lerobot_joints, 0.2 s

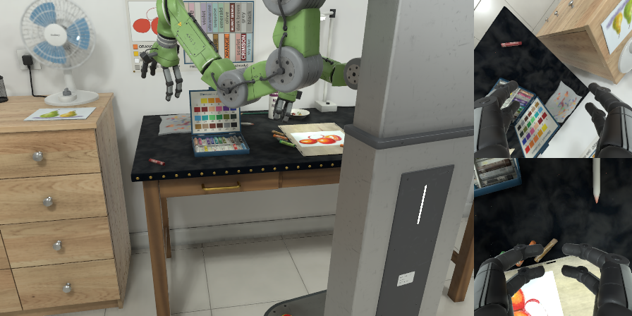R joints -13 13 41 45 47 -109 72, 595 -26 55, 9 24 -97, 92 -39 -1, 25, tips 18 -20 130, 18 21 130, -18 20 131, -18 -21 130. L joints 31 -3 58 78 58 -136 -128, 529 436 245, 43 13 -89, 77 46 44, 112, tips 18 64 147, 18 -64 147, -18 -64 147, -18 64 147. Torso joints 689. Base. Camera -714 611 506, 87 -31 -39, -33 -94 0
{"right_j1.pos": -12.7, "right_j2.pos": 12.9, "right_j3.pos": 40.7, "right_j4.pos": 44.6, "right_j5.pos": 47.3, "right_j6.pos": -109.0, "right_j7.pos": 71.5, "right_grip.pos": 20, "right_thumb_x.pos": 18.4, "right_thumb_y.pos": -20.1, "right_thumb_z.pos": 130.3, "right_index_x.pos": 18.4, "right_index_y.pos": 20.7, "right_index_z.pos": 130.3, "right_middle_x.pos": -18.4, "right_middle_y.pos": 20.1, "right_middle_z.pos": 130.7, "right_ring_x.pos": -18.4, "right_ring_y.pos": -20.6, "right_ring_z.pos": 130.5, "left_j1.pos": 31.2, "left_j2.pos": -3.4, "left_j3.pos": 58.2, "left_j4.pos": 78.0, "left_j5.pos": 57.8, "left_j6.pos": -136.0, "left_j7.pos": -127.6, "left_grip.pos": 89, "left_thumb_x.pos": 18.4, "left_thumb_y.pos": 64.0, "left_thumb_z.pos": 147.0, "left_index_x.pos": 18.4, "left_index_y.pos": -63.9, "left_index_z.pos": 147.1, "left_middle_x.pos": -18.4, "left_middle_y.pos": -64.1, "left_middle_z.pos": 146.7, "left_ring_x.pos": -18.4, "left_ring_y.pos": 64.0, "left_ring_z.pos": 146.9, "t1.pos": 688.9, "forward.pos": 0.0, "left.pos": 0.0, "turn_left.pos": 0.0}

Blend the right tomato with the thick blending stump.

{"right_j1.pos": -12.7, "right_j2.pos": 12.7, "right_j3.pos": 40.9, "right_j4.pos": 44.8, "right_j5.pos": 47.4, "right_j6.pos": -109.2, "right_j7.pos": 71.6, "right_grip.pos": 20, "right_thumb_x.pos": 18.4, "right_thumb_y.pos": -20.3, "right_thumb_z.pos": 130.3, "right_index_x.pos": 18.4, "right_index_y.pos": 20.8, "right_index_z.pos": 130.2, "right_middle_x.pos": -18.4, "right_middle_y.pos": 20.2, "right_middle_z.pos": 130.6, "right_ring_x.pos": -18.4, "right_ring_y.pos": -20.8, "right_ring_z.pos": 130.7, "left_j1.pos": 31.3, "left_j2.pos": -3.5, "left_j3.pos": 58.4, "left_j4.pos": 78.1, "left_j5.pos": 57.9, "left_j6.pos": -136.1, "left_j7.pos": -127.5, "left_grip.pos": 88, "left_thumb_x.pos": 18.4, "left_thumb_y.pos": 63.9, "left_thumb_z.pos": 147.0, "left_index_x.pos": 18.4, "left_index_y.pos": -63.8, "left_index_z.pos": 147.1, "left_middle_x.pos": -18.4, "left_middle_y.pos": -63.6, "left_middle_z.pos": 146.7, "left_ring_x.pos": -18.4, "left_ring_y.pos": 64.2, "left_ring_z.pos": 146.8, "t1.pos": 688.8, "forward.pos": 45.4, "left.pos": 29.0, "turn_left.pos": 0.1}
